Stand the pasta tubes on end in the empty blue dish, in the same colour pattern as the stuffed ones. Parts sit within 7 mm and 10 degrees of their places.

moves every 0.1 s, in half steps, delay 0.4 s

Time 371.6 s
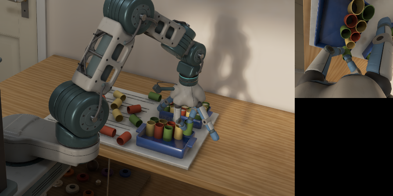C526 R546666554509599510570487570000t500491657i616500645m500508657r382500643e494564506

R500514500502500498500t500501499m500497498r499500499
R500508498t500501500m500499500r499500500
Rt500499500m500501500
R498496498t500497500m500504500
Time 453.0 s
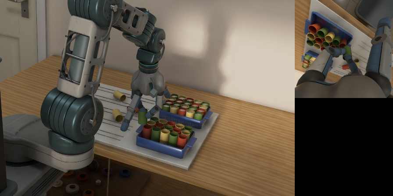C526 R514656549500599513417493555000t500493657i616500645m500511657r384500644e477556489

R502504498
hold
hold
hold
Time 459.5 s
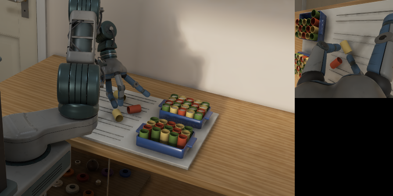C526 R488671592527582449463558573032t500475657i624500638m500525658r376500639e460583571

R503500486t500505500m500495500
R501498490
R498496496m500495500
R496496498t500505500m500495500
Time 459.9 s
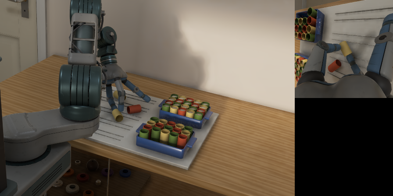C526 R489674590527582449463558573032t500475657i624500638m500525658r376500639e461583569

R496496498t500505500m500495500
R496494496t500505500m500495500
R494496498t500505500m500495500
R496496498t500505500m500495500
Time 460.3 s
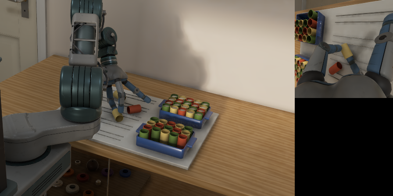C526 R489674588527582449463558573022t500479657i624500638m500521658r376500639e461582567

R498496500t500505500m500495500
R500496500t500505500m500494500
R500496500t500505500m500494500
R500494500t500502499m500497498
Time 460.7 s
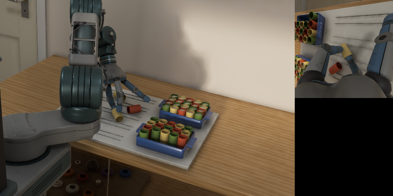C526 R488673587527582449463557573010t500486657i624500638m500515658r376500639e461581566

R500490500i497500503m500497497r501500501
R500482500t500503498i496500504m500495497r503500502
R500476498t500504499i496500504r503500503
R504472496502498502500i498500502r503500503
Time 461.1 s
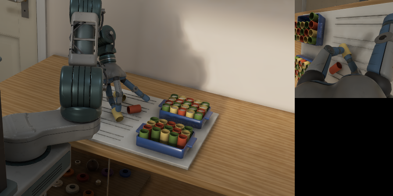C526 R488672587527582449463558573002t500490658i624500638m500511659r376500639e461581566

R508470492504496504500m500496499r505500504
R517472477510490505500r503500502
R526476467517482509500r501500501e531466408
R533478452519478513500r502500501
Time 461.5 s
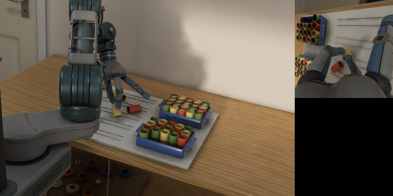C526 R488668587526582449462557573000t500491657i620500642m500509657r379500641e461578565

R539480448521478515500
R541482446521476517500
R543484444521476517500
R543484444521476519500
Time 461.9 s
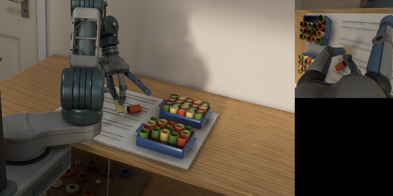C526 R492663582526588460452548574000t500491658i620500642m500509658r382500643e466570547

R543486444519476521500
R545488439517478521500
R545488439517478521500
R545490441517476521500
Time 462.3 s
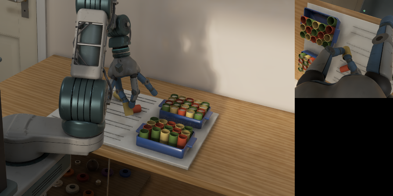C526 R501659571521595478435530569000t500491658i620500642m500509658r384500645e473562522

R547492443515476521500
R547494443515476523500
R545496443513478523500
R539500450511480521500
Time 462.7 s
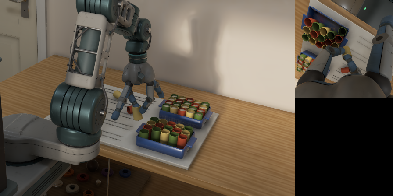C526 R510657558509599494420510559000t500491658i620500642m500509658r384500645e478558503

R532504462509484518500
R523508475505490512500
R513510483
R506506492500498502500
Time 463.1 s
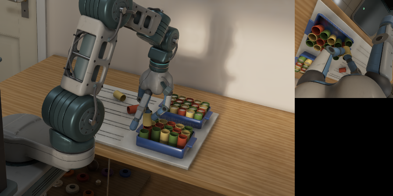C526 R519656546492600505411491544000t500491658i620500642m500509658r384500645e484559494

R502502498e504508496
hold
hold
hold
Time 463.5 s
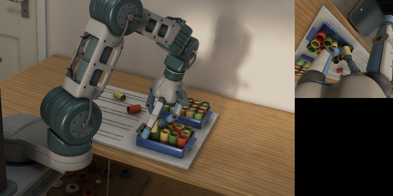C526 R523657541484599507409483537000t500491658i620500642m500509658r384500645e487560493

hold
hold
R498506502496500492500
R496512504493500484500
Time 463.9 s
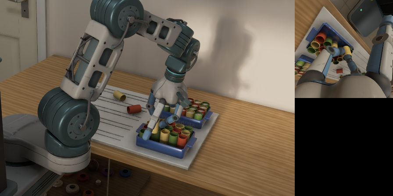C526 R523657541484598507409483537000t500491658i620500642m500509658r384500645e488561492

R496514504495500488500
R500514502
R502516502
R502514506
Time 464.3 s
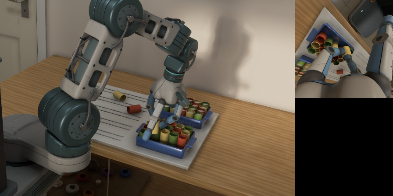C526 R523659542489599505408488537000t500491658i620500642m500509658r384500645e486560493

R500512506500500498500
R500512504
R498514502
R498516500
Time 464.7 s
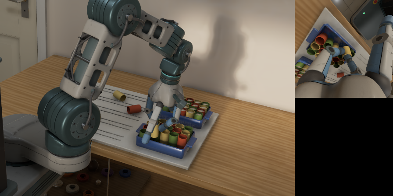C526 R523662542491600504408490537000t500491658i620500642m500509658r384500645e486561494

R498520500502500502500
R496522500
R496522500500500502500
R496522502500500504500
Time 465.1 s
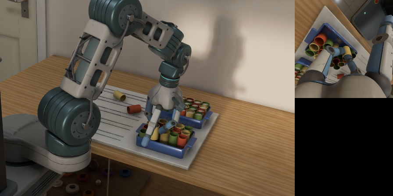C526 R523665543492600504408491537000t500491658i620500642m500509658r384500645e487562496

R498518502
R500514500t500502499
R500508498t500501500m500499500
R502502498t500499500m500501500
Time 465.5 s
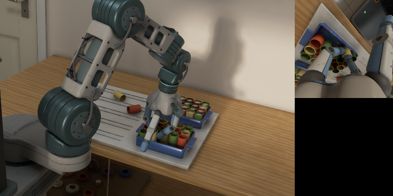C526 R522670543489599505408489537000t500491658i620500642m500509658r384500645e489563497

R504496498502500502500t500496500m500503500
R504494498502500504500t500494500m500505500
R504494500i502500498m500506500r496500497
Rt500497500i503500497m500503500r494500495
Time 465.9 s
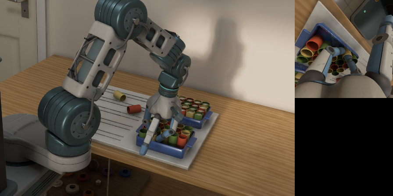C526 R522672543489599505408488537000t500491658i620500642m500510658r384500645e490564498

Rr494500495
Ri503500498r495500496
hold
Rr498500498
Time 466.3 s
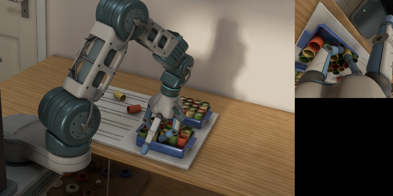C526 R523671543487599506408486537010t500486658i621500641m500515658r382500643e491564497

R500494500i501500499r499500499
R498484500
R498476502
R496470504498498498500
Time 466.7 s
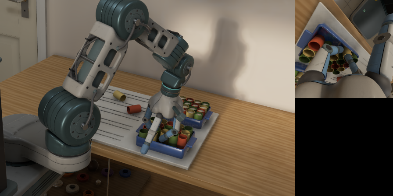C526 R523671543487599506408486537010t500485658i623500639m500515658r377500639e491564497

R493470514498492494500t500492500m500508500
R485474527495486486500
R480480537493480480500
R475486547493476478500
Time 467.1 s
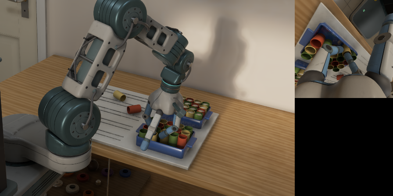C526 R523666543488599505408487537010t500485658i624500638m500515658r376500638e489562496

R471492554495474476500
R469496556495474474500
R469498556495474474500
R469500558497474474500
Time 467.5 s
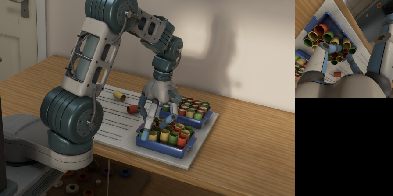C526 R519662551500600501403500524026t500477658i624500638m500522658r376500638e483560500

R469502558499474474500
R469502558501474474500
R469504558503474474500
R467508558503474474500e470514538
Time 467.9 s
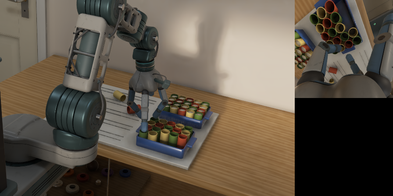C526 R513661563519598499402519504026t500477658i624500638m500523658r376500638e477559507

R467510558505474474500
R469510558507476474500
R471512558507474476500
R471514558507474476500
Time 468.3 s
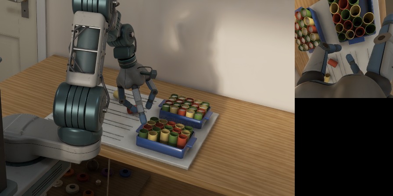C526 R507662576537593506408537486026t500477658i624500638m500523658r376500638e471561515

R473514554509476477500
R476514545509480479500
R484516535507484486500
R491516523504492492500
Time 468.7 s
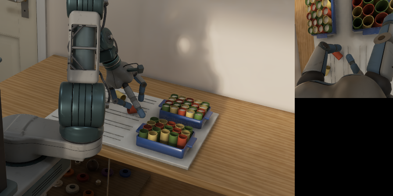C526 R501664589551584518421554471026t500477658i624500638m500523658r376500638e464564525

R497512514502496498500
hold
hold
hold
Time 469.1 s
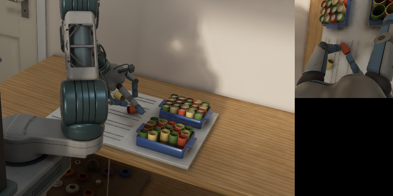C526 R497667597558577528431564465026t500477658i624500638m500523658r376500638e460567531

R500500500
hold
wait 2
R502514500
R502526502
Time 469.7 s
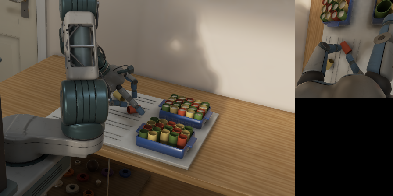C526 R497668598557577529432564465026t500477658i624500638m500523658r376500638e460568532

R504530502
R506526502
R508516504
R510508507
R512502507
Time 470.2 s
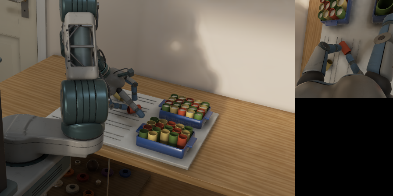C526 R498672598557577529432564465026t500477658i624500638m500523658r376500638e459570535

R512500505t500506500m500494500
R508498504
Rt500506499m500494499
R500496500t500506499m500494499
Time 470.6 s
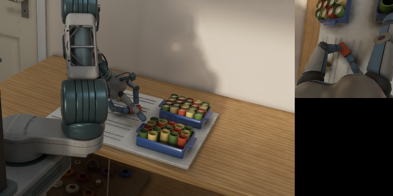C526 R500675599557577529432564465026t500477658i624500638m500523658r376500638e460571537

R500496500t500506500m500494500
R500496500m500495500
R500496500t500505500m500495500
R500496500t500502499m500498499
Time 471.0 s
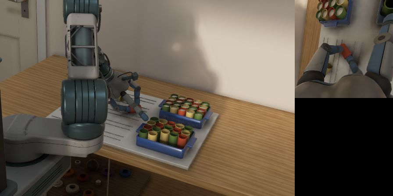C526 R501674599557577529432564465013t500484657i624500638m500516658r376500638e461571537

R500496500t500502498i498500501m500496498r502500502
R500494500t500503499i497500502m500495498r503500503
R500490500t500503499i496500503r503500503e500502492
R500482500i496500504m500497499r504500504e501496486
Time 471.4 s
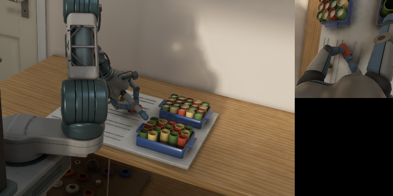C526 R501674599557577529432564465004t500489658i624500638m500512658r376500638e461571536

R500476498i498500502r505500504e503488482
R502470498i496500503
R504464492498504504500i498500502r502500501
R511464479495510510500i499500501r501500501
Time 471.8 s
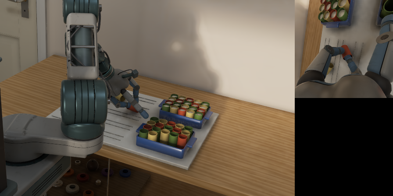C526 R501671599557577529432564465000t500490657i620500641m500509657r379500641e461570534

R518470469493514516500i498500501r501500501
R526474455491518521500i500500499
R529476446491522525500i500500499
R531480442491524527500i499500500
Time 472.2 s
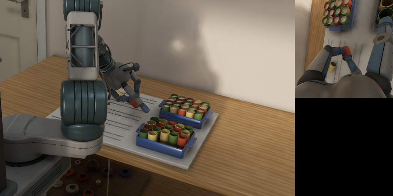C526 R502664597555579526428561466000t500491657i618500644m500509657r383500644e463566529

R533484438491524527500i499500501
R535486436493522526500i500500501
R535486436493522526500
R534488434495522526500i499500501
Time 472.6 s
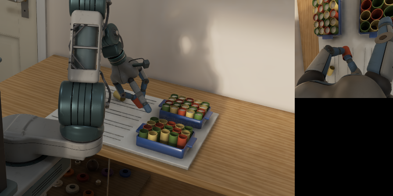C526 R508659586544589513415546476000t500491657i617500643m500509657r384500645e469562520

R534490434497522526500i499500500
R536492432498524528500i501500499
R536494434500524528500i500500499
R536496434500522528500i500500501
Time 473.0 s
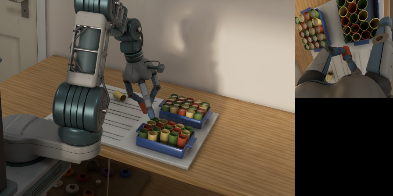C526 R515657572527596503404527489000t500491657i617500644m500509657r384500645e475559511

R534498432502522528500
R534500434503522526500
R535502436503522526500i500500499e538514466
R529504446503518522500i503500497
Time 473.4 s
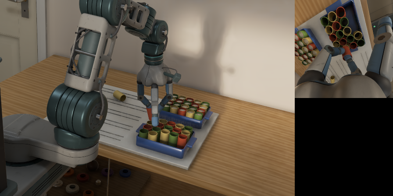C526 R522655557507600500400507506000t500491657i616500644m500509657r384500645e481559503

R524508455505514518500
R514510471503510512500t500502499
R509510483
R504508494
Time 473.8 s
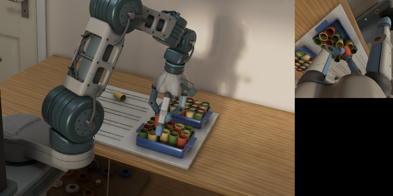C526 R528656543489599502403489521000t500491657i617500644m500509657r384500645e489561496

R500502498500500500500
hold
R500500500
hold
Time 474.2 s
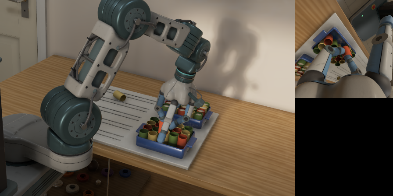C526 R530658539484599504405483525000t500491657i619500643m500509657r384500645e492563494

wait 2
R500506500498500500500
R502512500498500498500
R502516500498500498500
R500516500
R500516504
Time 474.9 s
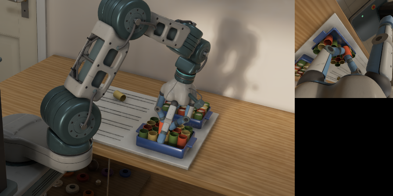C526 R530658539484599504405483525000t500491657i619500642m500509657r384500645e492563494

R502514506
R502512506
R500512504
R498514502
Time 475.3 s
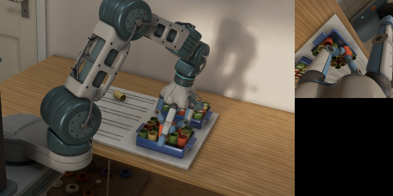C526 R531661539484599503405484526000t500491657i619500642m500509657r384500645e493564496

R498516500
R498520500500500502500
R496522500502500504500
R496522500502500506500
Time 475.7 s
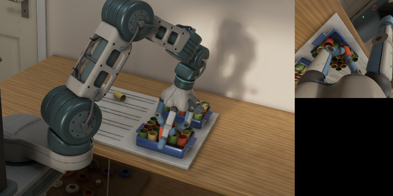C526 R531664540484599503405484526000t500491657i619500642m500509657r384500645e494564497

R498522500
R500520502500500502500
R498516500500500502500m500499500
R500508500t500501500
